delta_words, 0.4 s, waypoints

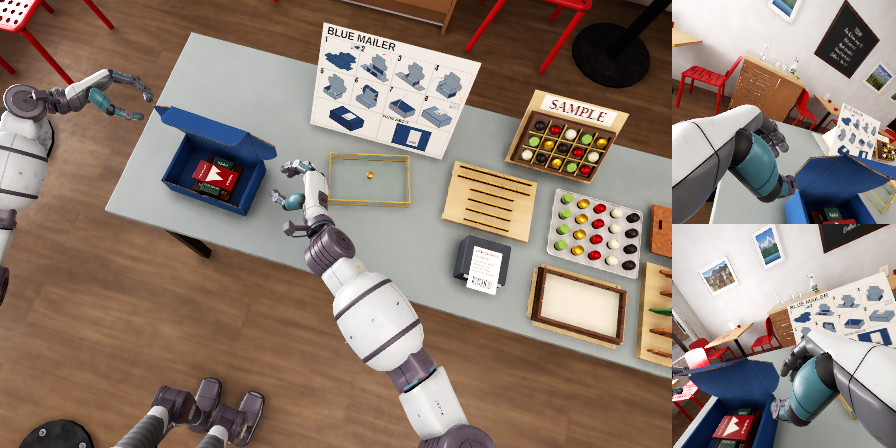R -107 932 388, -70 59 41, 45 -10 89, 42, tips 21 27 153, 30 89 155, 6 90 155. L -496 966 622, 84 50 -22, -25 0 -97, 42, tips 21 -27 153, 30 -89 154, 6 -89 154. Base. Camera 1936, 2 96 29, 100 -2 0

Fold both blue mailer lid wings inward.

R right 20 down 30 away 50 tipnear 3 ccw 2 tipleft 8 open 1t500499501i500500500m500501499 L left 1 near 1 tipaway 0 close 1t500499500i500499500m500499500 B500501500
